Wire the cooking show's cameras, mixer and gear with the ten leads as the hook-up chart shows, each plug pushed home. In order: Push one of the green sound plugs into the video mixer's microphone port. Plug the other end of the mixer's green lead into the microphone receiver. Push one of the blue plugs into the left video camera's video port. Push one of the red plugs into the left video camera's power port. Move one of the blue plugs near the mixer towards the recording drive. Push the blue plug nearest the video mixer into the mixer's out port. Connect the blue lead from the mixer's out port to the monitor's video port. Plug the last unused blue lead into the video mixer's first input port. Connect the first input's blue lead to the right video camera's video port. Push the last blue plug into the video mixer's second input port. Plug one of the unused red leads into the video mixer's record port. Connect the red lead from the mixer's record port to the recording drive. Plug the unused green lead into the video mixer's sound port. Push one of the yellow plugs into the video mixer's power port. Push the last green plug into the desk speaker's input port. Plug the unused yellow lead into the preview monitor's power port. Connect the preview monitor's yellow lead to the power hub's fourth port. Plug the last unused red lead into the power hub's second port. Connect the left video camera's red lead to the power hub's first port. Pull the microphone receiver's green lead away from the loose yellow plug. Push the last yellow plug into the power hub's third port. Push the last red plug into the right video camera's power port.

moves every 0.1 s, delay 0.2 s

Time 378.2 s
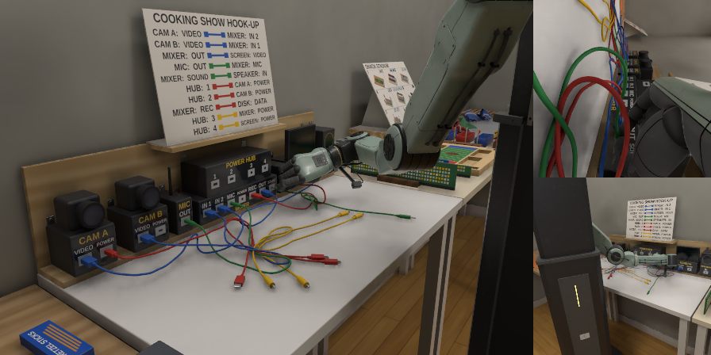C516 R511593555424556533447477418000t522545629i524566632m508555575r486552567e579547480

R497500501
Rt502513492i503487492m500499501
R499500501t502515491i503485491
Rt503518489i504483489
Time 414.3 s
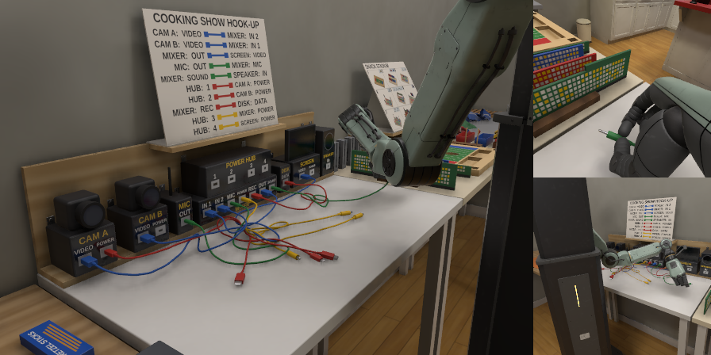C516 R595594580502589545599505486000t522543628i525565631m508554575r486552567e576553471

R487497522501473500500
R487497523501474501500
R486498525500474501500
R484500527499474501500
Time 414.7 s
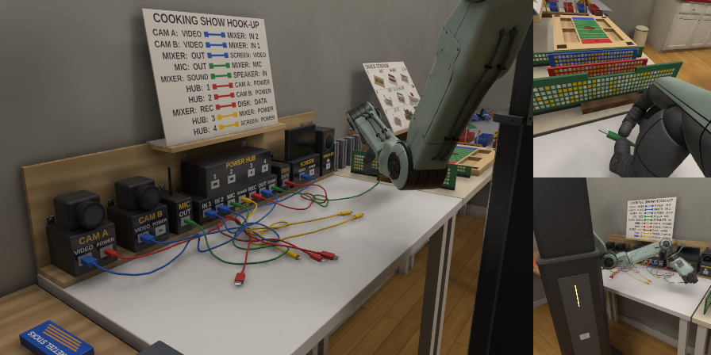C516 R588592590484589542596505526000t522544628i525565631m508554575r486552567e579555469

R479502530498475500500
R476505533497476499500
R475506532497479499500
R475506530497483499500
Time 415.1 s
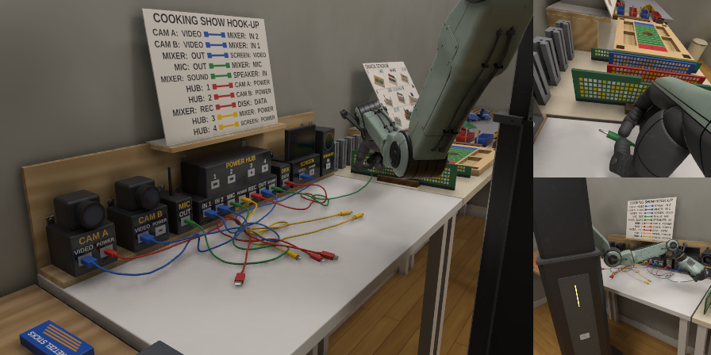C516 R579593602470591530579506561000t522544628i525565631m508554575r486552567e581550476

R477506524498489499500
R480505517500495500500
R486503511
R492501506
